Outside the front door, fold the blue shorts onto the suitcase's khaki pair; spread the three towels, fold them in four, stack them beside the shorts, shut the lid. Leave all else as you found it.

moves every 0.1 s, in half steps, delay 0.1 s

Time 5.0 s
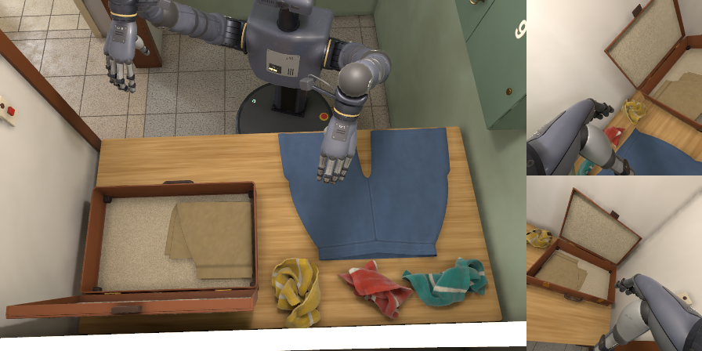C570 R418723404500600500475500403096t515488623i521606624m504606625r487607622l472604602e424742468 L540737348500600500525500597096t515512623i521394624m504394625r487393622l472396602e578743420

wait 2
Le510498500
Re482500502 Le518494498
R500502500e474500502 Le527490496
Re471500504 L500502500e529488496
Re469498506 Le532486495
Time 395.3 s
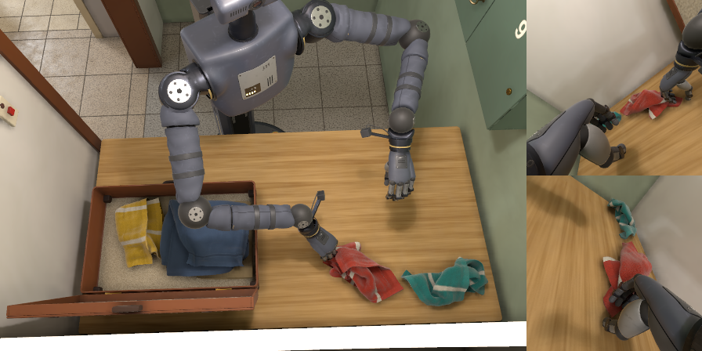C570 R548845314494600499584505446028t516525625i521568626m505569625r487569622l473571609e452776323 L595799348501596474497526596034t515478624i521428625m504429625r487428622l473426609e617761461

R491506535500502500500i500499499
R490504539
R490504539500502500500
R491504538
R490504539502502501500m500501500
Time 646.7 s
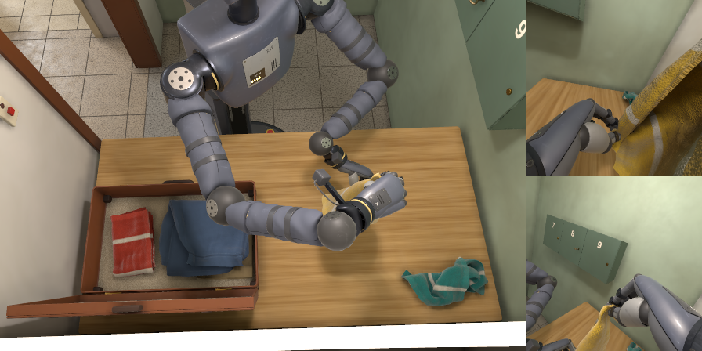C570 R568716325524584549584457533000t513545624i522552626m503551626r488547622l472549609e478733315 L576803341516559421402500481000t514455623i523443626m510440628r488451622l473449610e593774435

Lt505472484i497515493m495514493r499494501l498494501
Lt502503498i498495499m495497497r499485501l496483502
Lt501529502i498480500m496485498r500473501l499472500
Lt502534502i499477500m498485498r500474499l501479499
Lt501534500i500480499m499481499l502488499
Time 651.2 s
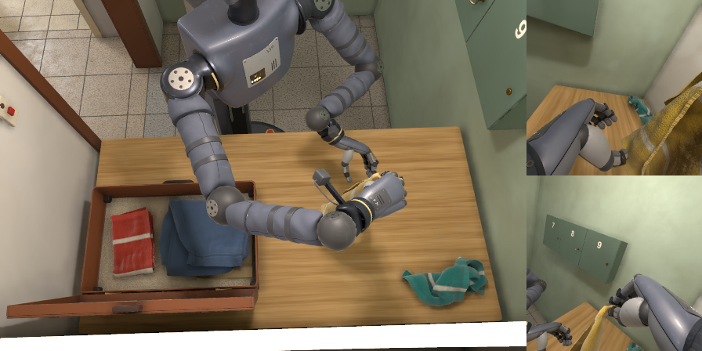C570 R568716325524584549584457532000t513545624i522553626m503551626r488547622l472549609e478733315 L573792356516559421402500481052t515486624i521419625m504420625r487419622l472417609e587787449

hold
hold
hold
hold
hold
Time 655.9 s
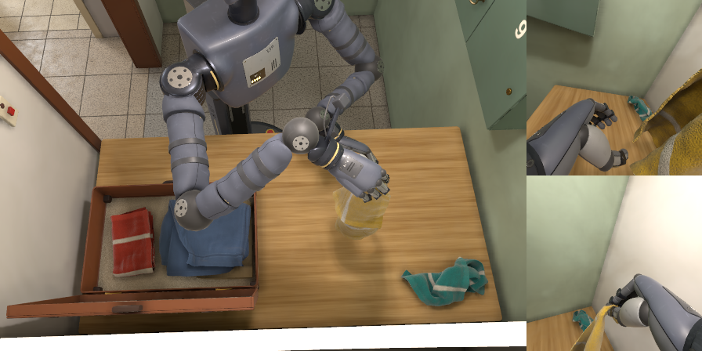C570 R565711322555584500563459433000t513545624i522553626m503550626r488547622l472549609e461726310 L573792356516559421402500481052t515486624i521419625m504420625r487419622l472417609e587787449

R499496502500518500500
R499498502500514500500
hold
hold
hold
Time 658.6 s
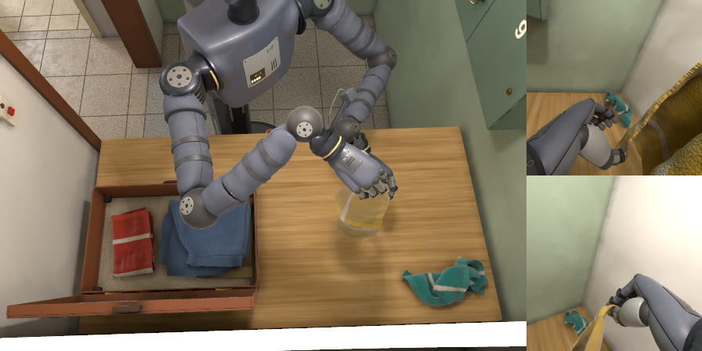C570 R565711322555584494554459426000t514545624i522553626m503550626r488547622l472549609e465724311 L583792338493556417400500508045t515483624i521423626m504423626r487422622l472420609e595779452

L497510483
L498508489
hold
L500502500
hold
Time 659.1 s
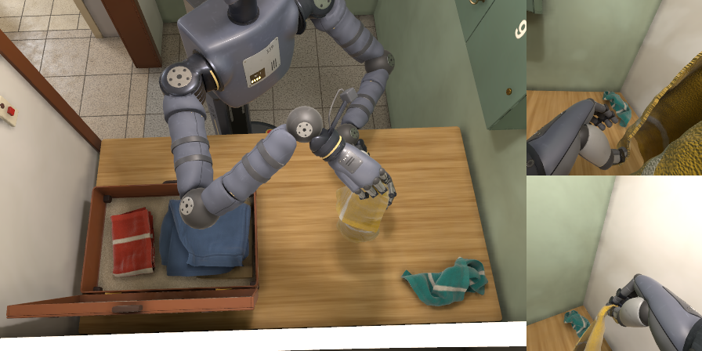C570 R565711322555584494554459426000t514545624i522553626m503550626r488547622l472549609e465724311 L583795335493556417400500508045t515483624i521423626m504423626r487422622l472420609e594780449

hold
hold
hold
hold
hold
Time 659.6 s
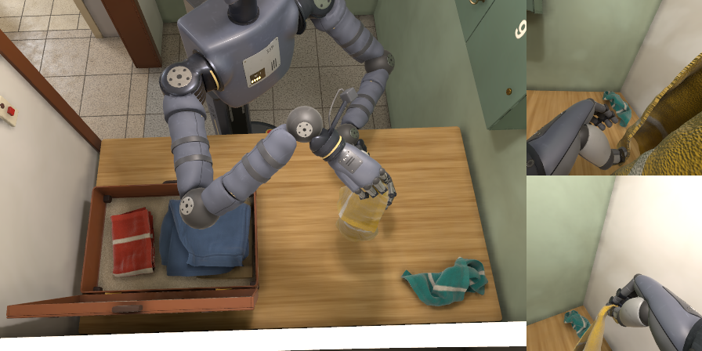C570 R565711322555584494554459426000t514545624i522553626m503550626r488547622l472549609e465724311 L583795335493556417400500508045t515483624i521423626m504423626r487422622l472420609e593780449

L499496504t500504500i500496500m500497500r500497500l500497500
L500492510t500508500i500493500m500493500r500493500l500494500
L502490516
L504486519e513490513
L504486519l500499500e514488515
L504486519l500499500
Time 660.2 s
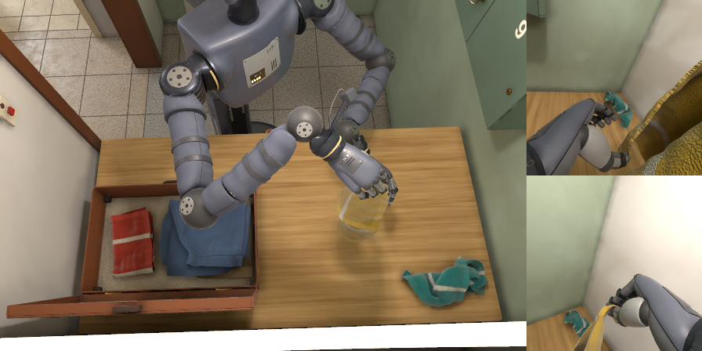C570 R565711322555584494554459426000t514545624i522553626m503550626r488547622l472549609e465724311 L583793338493556417400500508059t514490624i521416626m504416626r487415622l472414609e595779451

L502488518
L500488517
L495490514
L493494510
L494496508
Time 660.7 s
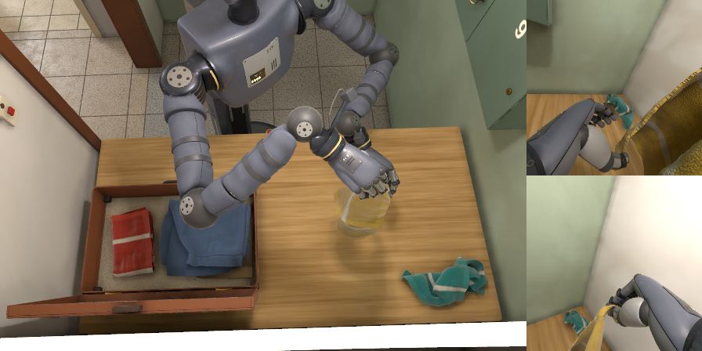C570 R565711322555584494554459426000t514545624i522553626m503550626r488547622l472549609e465724311 L584789342493556417400500508060t515491624i521416626m504416626r487415622l472413609e597778454

L495496504
hold
hold
hold
hold
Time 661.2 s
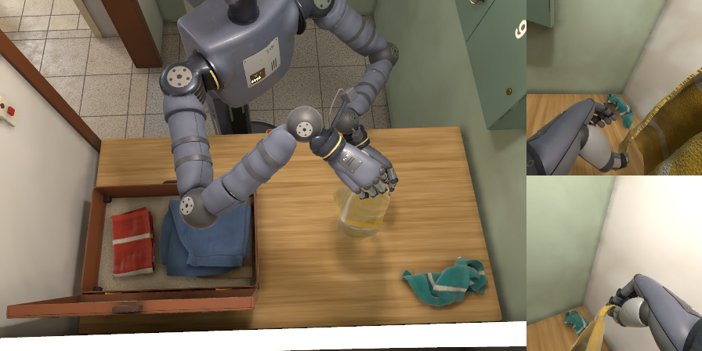C570 R565711322555584494554459426000t514545624i522553626m503550626r488547622l472549609e465724311 L583789343493556417400500508060t515491624i521416626m504416626r487415622l472413609e597778455

hold
hold
hold
hold
hold
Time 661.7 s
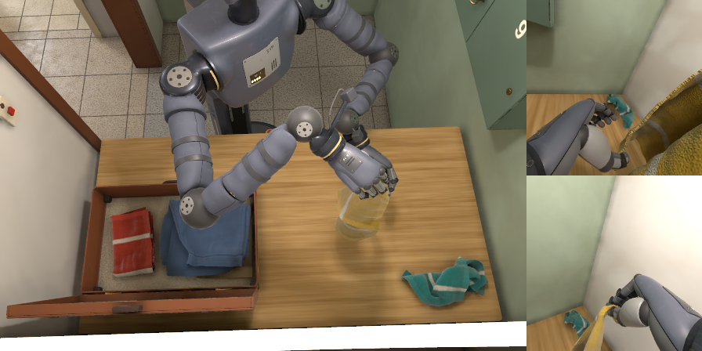C570 R565711322555584494554459426000t514545624i522553626m503550626r488547622l472549609e465724311 L583789343493556417400500508060t515491624i521416626m504416626r487415622l472413609e597778455

hold
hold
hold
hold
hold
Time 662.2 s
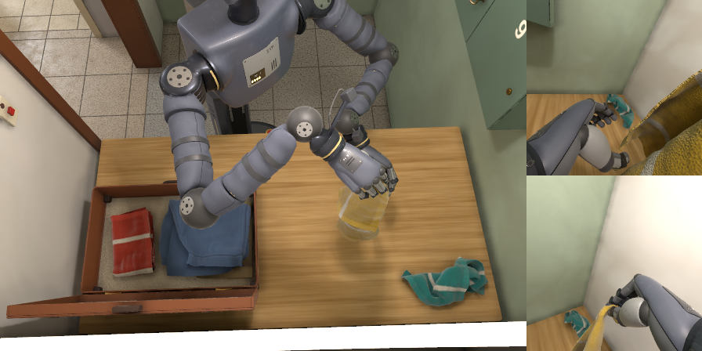C570 R565711322555584494554459426000t514545624i522553626m503550626r488547622l472549609e465724311 L583789343493556417400500508060t515491624i521416626m504416626r487415622l472413609e597778455

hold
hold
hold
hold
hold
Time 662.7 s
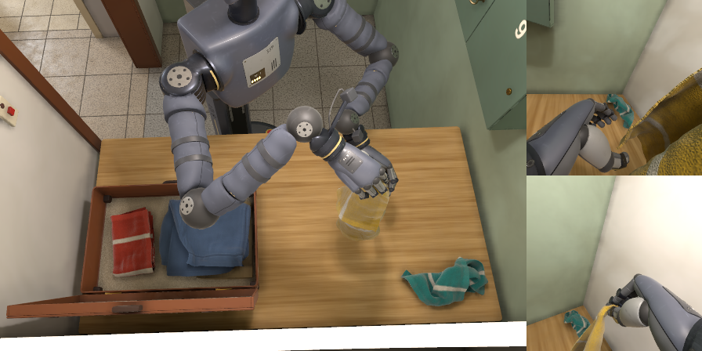C570 R565711322555584494554459426000t514545624i522553626m503550626r488547622l472549609e465724311 L583789343493556417400500508060t515491624i521416626m504416626r487415622l472413609e597778455

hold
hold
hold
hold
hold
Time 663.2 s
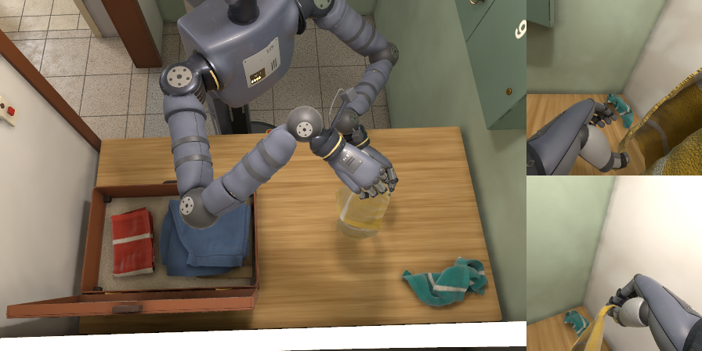C570 R565711322555584494554459426000t514545624i522553626m503550626r488547622l472549609e465724311 L583789343493556417400500508060t515491624i521416626m504416626r487415622l472413609e597778455

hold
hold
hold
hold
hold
L495500504500496500500
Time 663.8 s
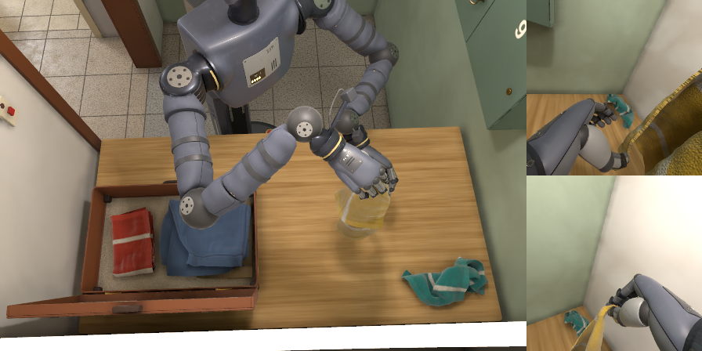C570 R565711322555584494554459426000t514545624i522553626m503550626r488547622l472549609e465724311 L583789343493556417400500508060t515491624i521416626m504416626r487415622l472413609e597778455

L491502506500492500500
L486504510500488500500
L482504509500486500500
L481504511500484500500
L481504511500484500500
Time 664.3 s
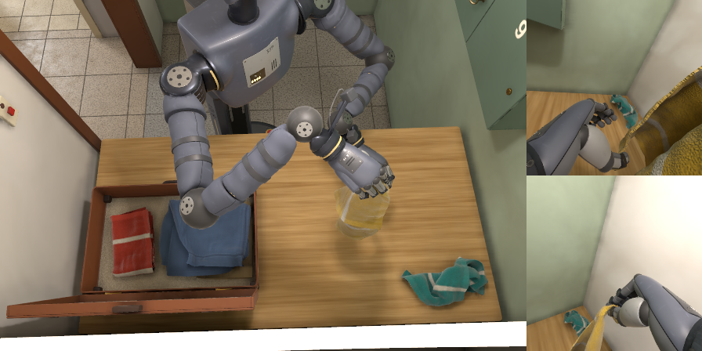C570 R565711322555584494554459426000t514545624i522553626m503550626r488547622l472549609e465724311 L580789345500556417400500500060t515491624i521416626m504416626r487415622l472413609e594781452

L481504511500484500500e480514477
L482506509500484500500e481512475
L486506503500488500500
L491508496500492500500
L497510491
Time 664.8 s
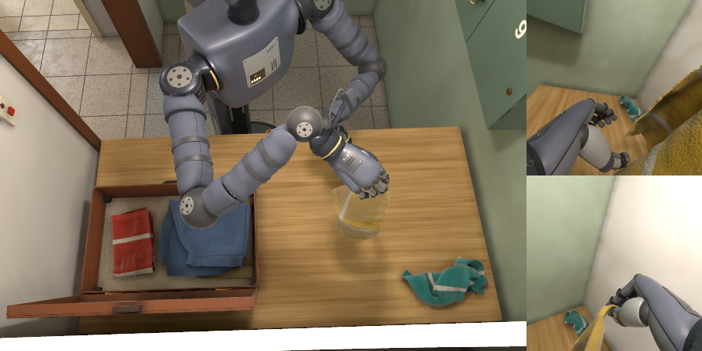C570 R565711322555584494554459426000t514545624i522553626m503550626r488547622l472549609e465724311 L576791347512556418401500486060t515491624i521416626m504416626r487415622l472413609e588785447

L502512487500498500500
L504512483
L504510483
L502510482
L501512484
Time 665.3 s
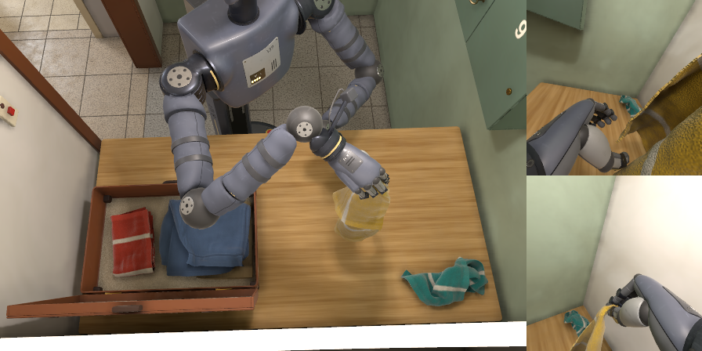C570 R565711322555584494554459426000t514545624i522553626m503550626r488547622l472549609e465724311 L576794344513556418401500484060t515491624i521416626m504416626r487415622l472413609e586786444

L501512484
L503510485
L503508488
L501506491
hold
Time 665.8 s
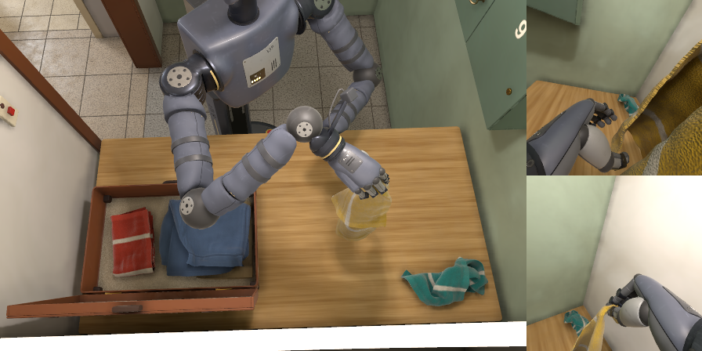C570 R565711322555584494554459426000t514545624i522553626m503550626r488547622l472549609e465724311 L577797339513556418401500484060t515491624i521416626m504416626r487415622l472413609e585787442

hold
L500500500
hold
hold
hold
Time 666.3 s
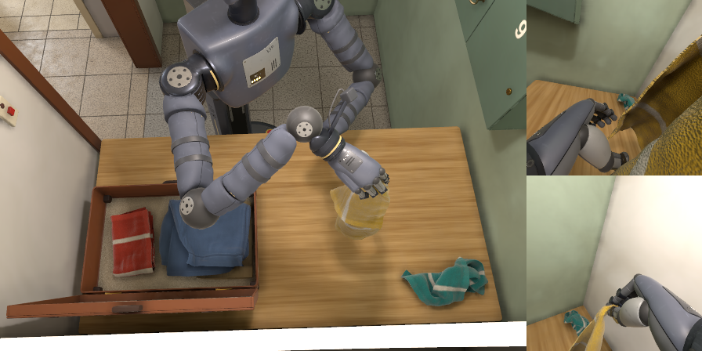C570 R565711322555584494554459426000t514545624i522553626m503550626r488547622l472549609e465724311 L577797339513556418401500484060t515491624i521416626m504416626r487415622l472413609e584787442

hold
hold
hold
hold
hold
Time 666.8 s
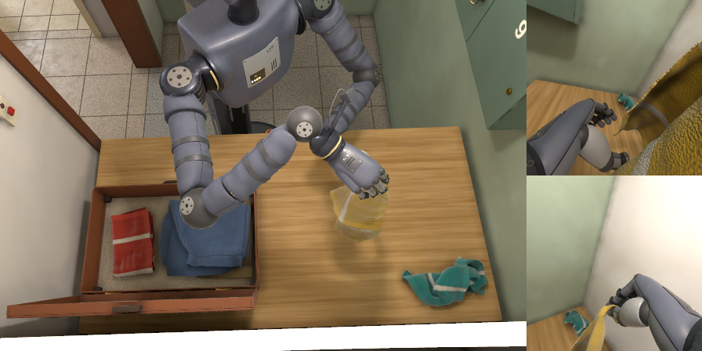C570 R565711322555584494554459426000t514545624i522553626m503550626r488547622l472549609e465724311 L577797339513556418401500484060t515491624i521416626m504416626r487415622l472413609e584787442

hold
hold
hold
hold
hold
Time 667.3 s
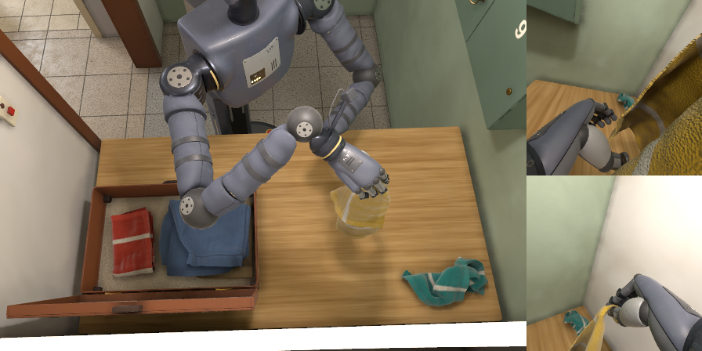C570 R565711322555584494554459426000t514545624i522553626m503550626r488547622l472549609e465724311 L577797339513556418401500484060t515491624i521416626m504416626r487415622l472413609e584787442

hold
hold
hold
Lt500497500i500502500m500503500r500502500l500503500
Lt500494500i500504500m500505500r500505500l500505500
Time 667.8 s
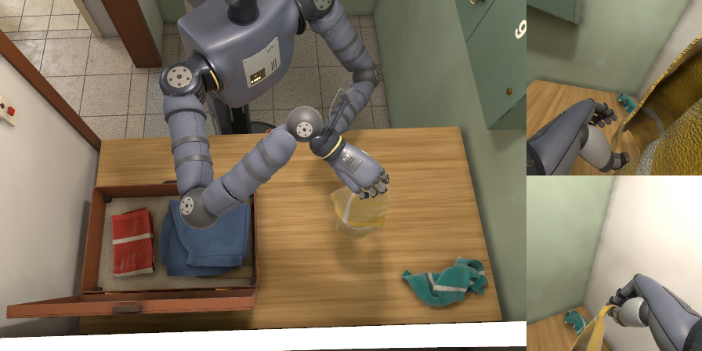C570 R565711322555584494554459426000t514545624i522553626m503550626r488547622l472549609e465724311 L577797339513556418401500484060t515491624i521416626m504416626r487415622l472413609e584787442

Lm500505500l500505500
Lt500495500i500504500m500505500r500505500l500505500
Lt500496500i500505500m500506500r500505500l500505500
Lt500496500i500505500m500506500r500505500l500505500
Lt500496500i500506500m500506500r500506500l500505500
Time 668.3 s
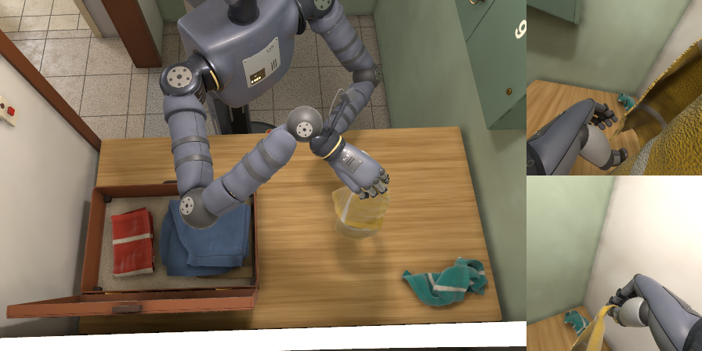C570 R565711322555584494554459426000t514545624i522553626m503550626r488547622l472549609e465724311 L577797339513556418401500484047t515484624i521422626m504423626r487422622l472421609e584787442

Lt500496500i500506500m500506500r500506500l500505500
Lt500496500i500506500m500506500r500506500l500505500
Lt500496500i500506500m500506500r500506500l500505500
Lt500496500i500506500m500506500r500506500l500505500
Lt500496500i500506500m500506500r500506500l500505500
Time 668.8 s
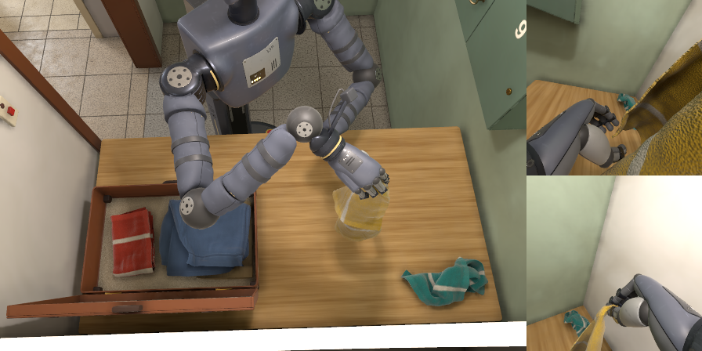C570 R565711322555584494554459426000t514545624i522553626m503550626r488547622l472549609e465724311 L577797339513556418401500484032t515479624i521431626m504432626r487431622l472428609e584787442

Lt500496500i500506500m500506500r500506500l500505500
Lt500495500i500507500m500506500r500506500l500505500
Lt500495500i500507500m500506500r500506500l500505500
Lt500495500i500507500m500506500r500506500l500505500
Lt500495500i500507499m500506499r500506500l500505500
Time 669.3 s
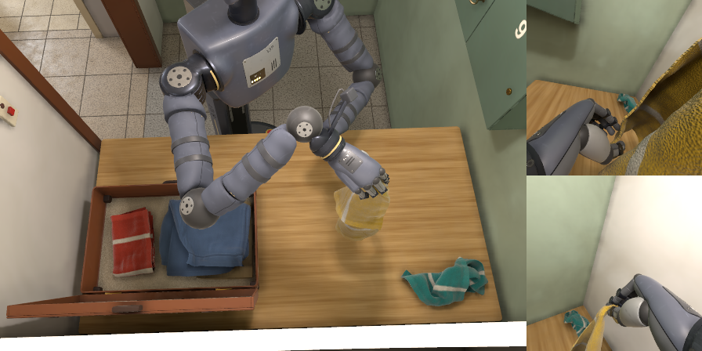C570 R565711322555584494554459426000t514545624i522553626m503550626r488547622l472549609e465724311 L577797339513556418401500484016t515472624i521441626m504442626r487440622l472436609e584787442

Lt500495500i500507499m500506499r500506500l501505500
Lt500495500i500506500m500506500r500506499l501505500
Lt500495500i500505500m500505500r500506499l500505500
Lt500494500i500505499m500505500r500506500l500505500
Lt500493500l500505500
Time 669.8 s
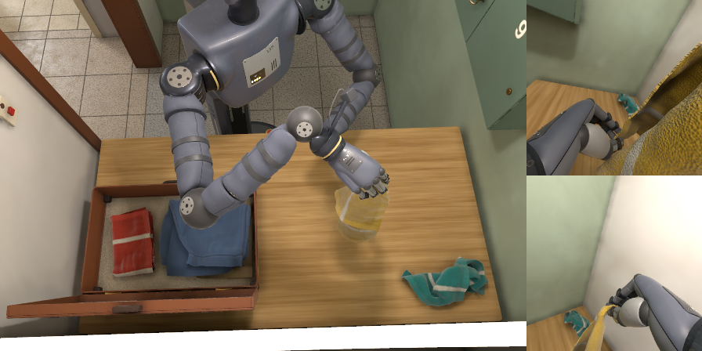C570 R565711322555584494554459426000t514545624i522553626m503550626r488547622l472549609e465724311 L577797339513556418401500484001t515466625i521449626m504450626r487449621l473444609e584787442

Lt500494499l500505500
Lt501482494i499510496m501506497l500504500
Lt504465484i498519491m501510494
Lt507453472i496527485m502514491
hold
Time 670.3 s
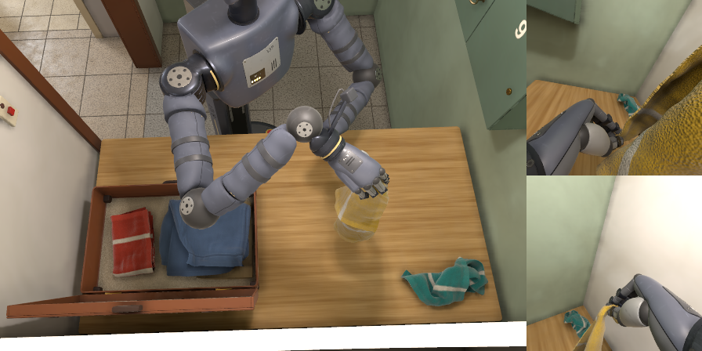C570 R565711322555584494554459426000t514545624i522553626m503550626r488547622l472549609e465724311 L577797339513556418401500484000t515463625i521451625m504452626r487453622l472451609e584787442

hold
hold
Lm502510494
Lt505459474
hold
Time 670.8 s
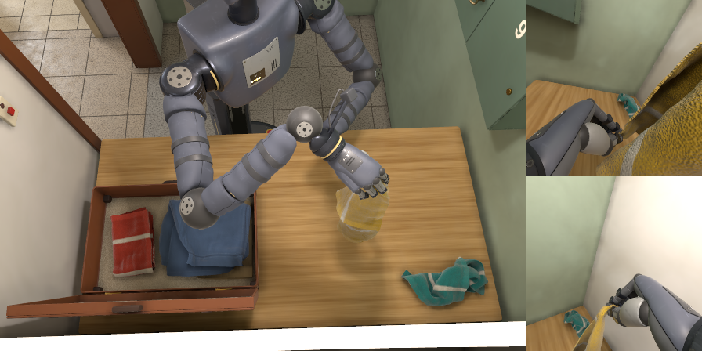C570 R565711322555584494554459426000t514545624i522553626m503550626r488547622l472549609e465724311 L577797339513556418401500484000t517459624i522451625m504456624r487453622l472451609e584787442

hold
hold
hold
hold
R501506496 L508496503504504498500
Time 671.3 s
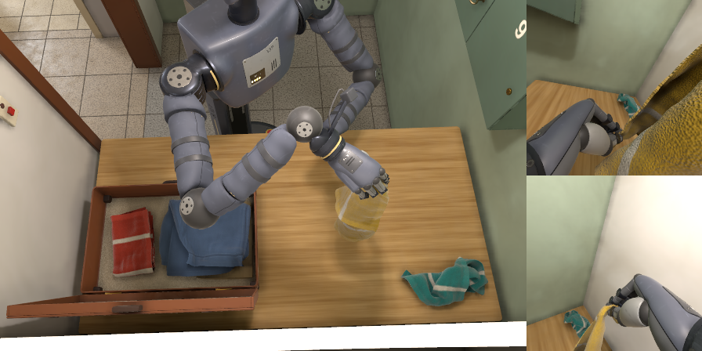C570 R565711322555584494554459426000t514545624i522553626m503550626r488547622l472549609e465724311 L577797339513556418401500484000t517459624i522451625m504455624r487453622l472451609e584787442

R501514491501500503500 L517492504507508497500
R500522486 L527488503509512497500e533476515
R500526483498500503500 L535486505511516495500e540468520
R501530481498500503500 L537484506512516496500e540468522
R501530481499500504500 L537484506512516496500
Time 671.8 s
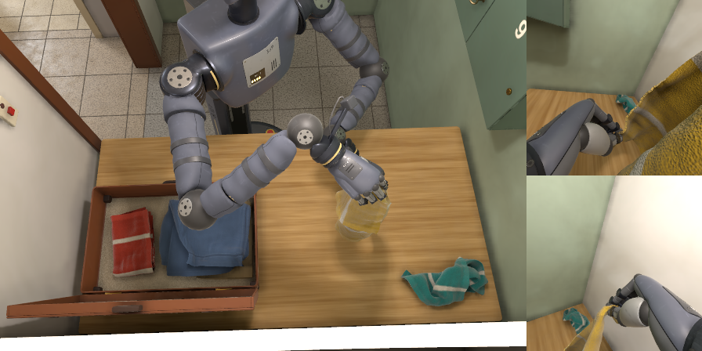C570 R565715320553585494555460427000t514545624i522553626m503550626r488547622l472549609e463726310 L582795339508561421400503493000t517459624i522451625m504455624r487453622l472451609e590782445

R501530481 L537484506513518495500
R501528481498500503500 L537484506513518495500
R501530481498500503500 L537486506512518496500
R498530482499500504500 L537486506512518496500
R500528483 L537486506513516495500
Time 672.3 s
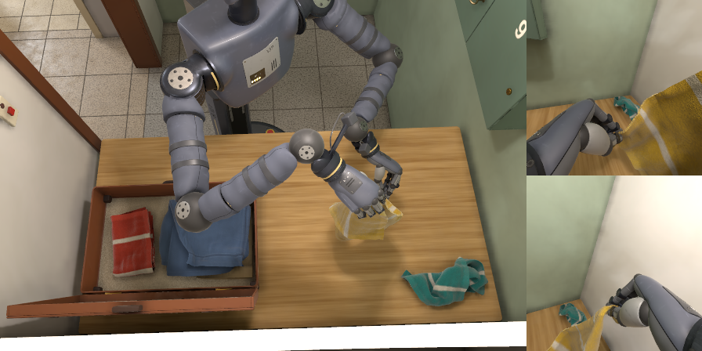C570 R565723314550586493557461427000t514545624i522553627m503550626r488547622l472549609e460731310 L592792341498570428401507509000t516459624i522451625m504455624r487453622l472451609e599774451

R501530481498500503500 L537484506512516493500e528460519
R501530481498500503500 L537484506511518495500
R501530481499500504500 L537484506512518496500
R501532481499500504500e488508499 L537484506513516495500
R501534481498500503500e488508499 L536482507513516492500
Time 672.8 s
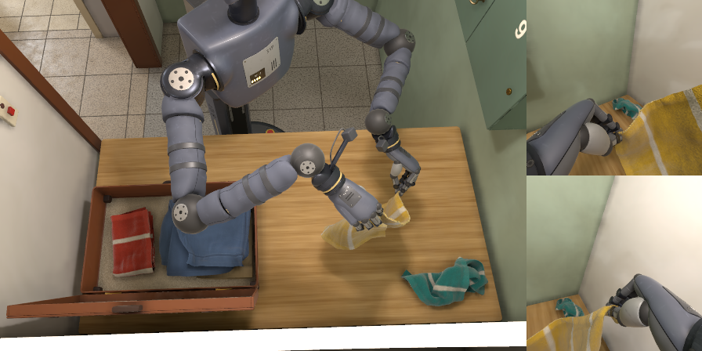C570 R565732309547588492558463428000t514545624i522553627m503550626r488547622l472549609e458734310 L602788343491578438404510526000t516458623i522450625m504455624r487453622l472451609e606764456

R501538481499502504500 L538484509511516488500
R502540482499502504500 L538482509509516487500
R504540483499500504500 L538480511509514487500
R502542482498500506500 L538480511509514487500
R503542481 L537480510507514486500
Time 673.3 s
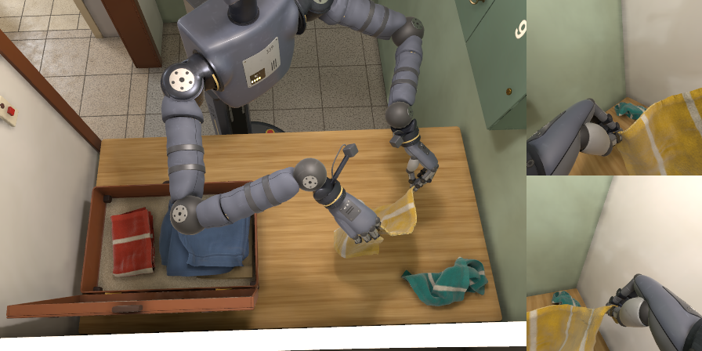C570 R566742304544590491560464428000t514545624i522553627m503550626r488547622l472549609e456738310 L612783346491584447410516541000t516458623i522450625m504455624r487453622l472451609e611756460

R503542481499502504500 L538480509508514484500
R502542482499502504500 L538482509510514485500
R502542482498500506500 L539480510509514487500e510468514
R502542482498500506500 L538480511507514486500
R502544482 L538480511507514486500
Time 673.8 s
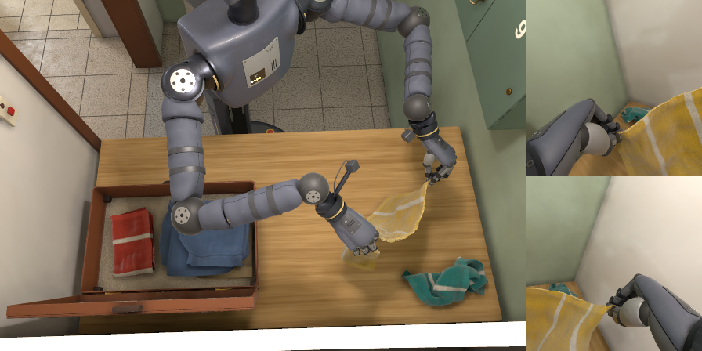C570 R567754299539592490561466428000t514545624i522553627m503550626r488547622l472549609e456742311 L622779348496589455419524554000t516458623i522450625m504455624r487453622l472451609e613749464

R503542481498500503500 L537482510510514485500
R503542481498502506500e502506501 L537480510510514485500
R502542482498502506500 L537480510507516486500
R502540482 L537480510507514486500
R502534487499500504500 L530484508508510488500
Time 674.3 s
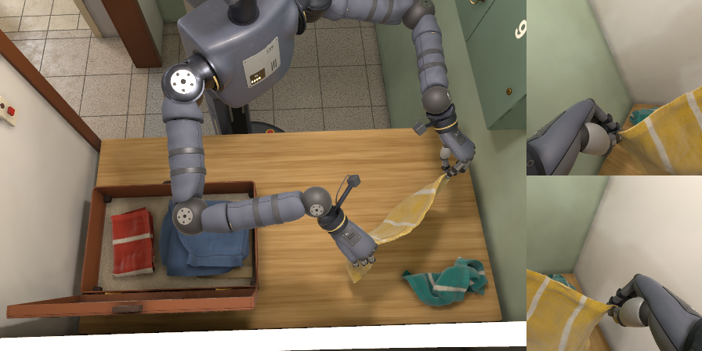C570 R567766294535593489562468428000t514545624i522553627m503550626r488547622l472549609e456745312 L633774351503593462431529566000t516458623i522450625m504455624r487453622l472451609e615743467

R502524489 L520488506506508492500
R501512496 L509494504
hold
hold
R498498499 L500500500
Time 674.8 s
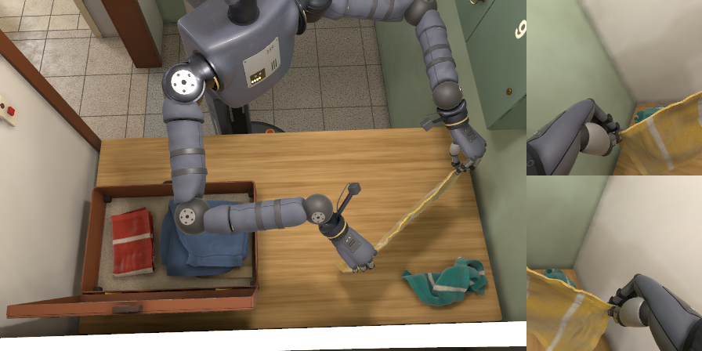C570 R568772291533594489563469428000t514545624i522553627m503550626r488547622l472549609e456747312 L638771353507594466437531571000t516458623i522450625m504455624r487453622l472451609e615740468

hold
hold
hold
hold
hold
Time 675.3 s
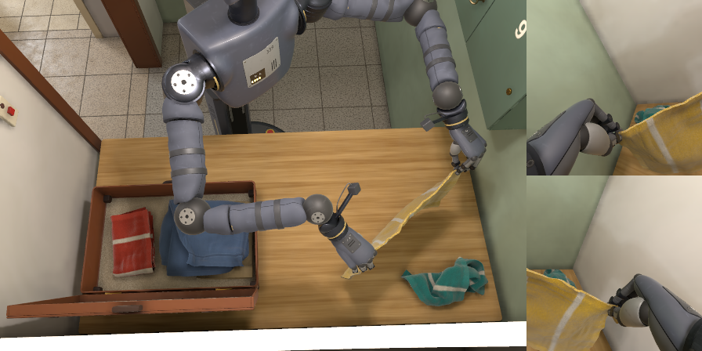C570 R568771291533594489563469428000t514545624i522553627m503550626r488547622l472549609e456747312 L638771353507594466437531571000t516458623i522450625m504455624r487453622l472451609e615740468

hold
hold
hold
hold
hold
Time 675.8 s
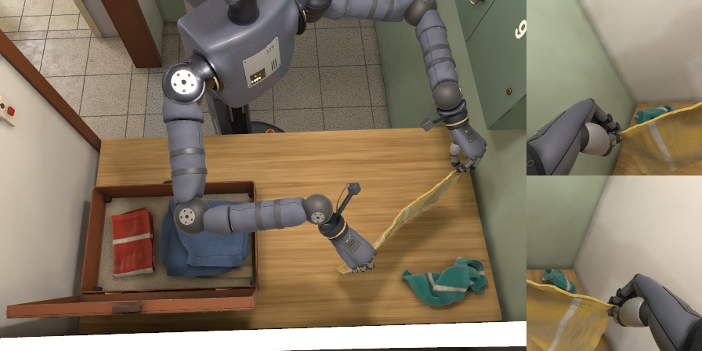C570 R568771291533594489563469428000t514545624i522553627m503550626r488547622l472549609e456747312 L638771353507594466437531571000t516458623i522450625m504455624r487453622l472451609e615740468

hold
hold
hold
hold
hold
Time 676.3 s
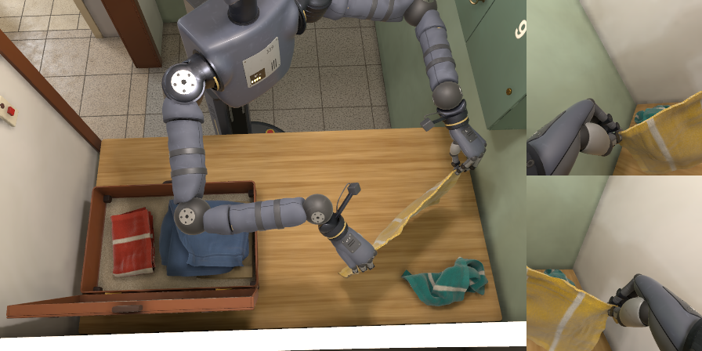C570 R568771291533594489563469428000t514545624i522553627m503550626r488547622l472549609e456747312 L638771353507594466437531571000t516458623i522450625m504455624r487453622l472451609e615740468

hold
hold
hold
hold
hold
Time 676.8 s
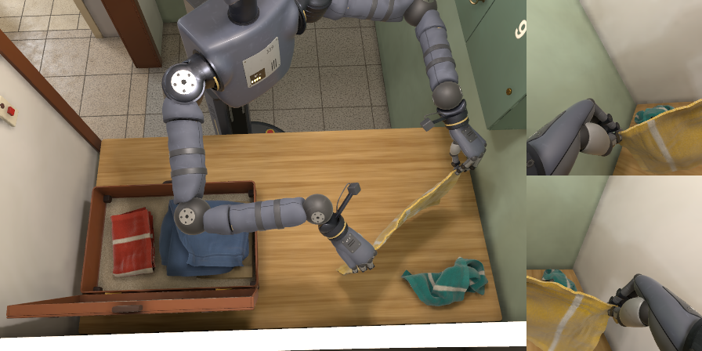C570 R568771291533594489563469428000t514545624i522553627m503550626r488547622l472549609e456747312 L638771353507594466437531571000t516458623i522450625m504455624r487453622l472451609e615740468

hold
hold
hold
R506504499497500501500 L506504499
R511512498496502502500 L513512499499500497500
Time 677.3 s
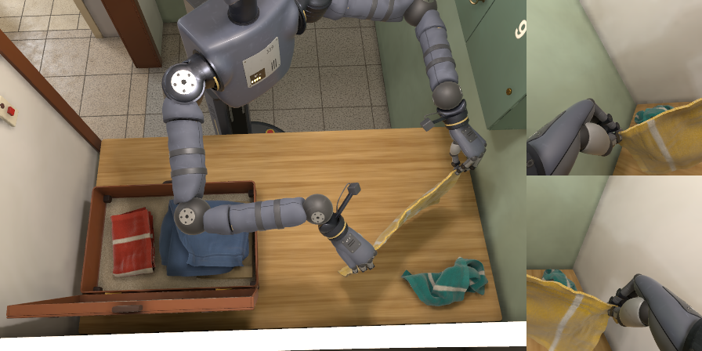C570 R568771291533594489563469428000t514545624i522553627m503550626r488547622l472549609e456747312 L638771353507594466437531571000t516458623i522450625m504455624r487453622l472451609e615740468

R519520496494502506500 L520520499
R527524496492502504500 L527526496499500497500
R528526495492504504500 L528528495501500496500
R524528497492504504500 L527528496499500494500
R520526499492504504500 L522526500499500494500e499502497
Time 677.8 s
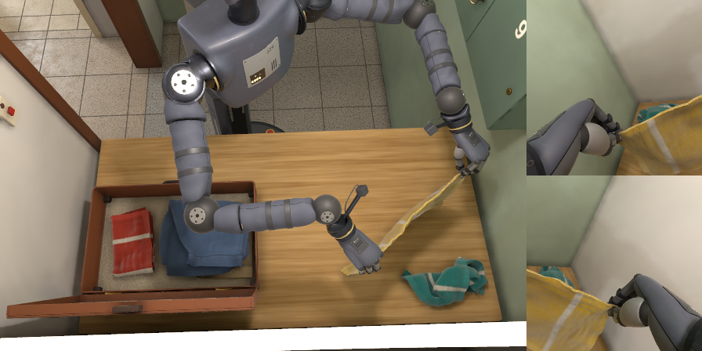C570 R573777290529594483562468429000t514545624i522553627m503550626r488547622l472549609e463749314 L644777352509594466437532571000t516458623i522450625m504455624r487453622l472451609e615743466

R514528500492504504500 L515526503e498506499
R506528506492502502500 L506526506498500496500e497510508
R495528511494500498500 L497528512496500495500
R488526514495500497500 L492528516494500494500
R484528516496500495500 L486526517495500497500
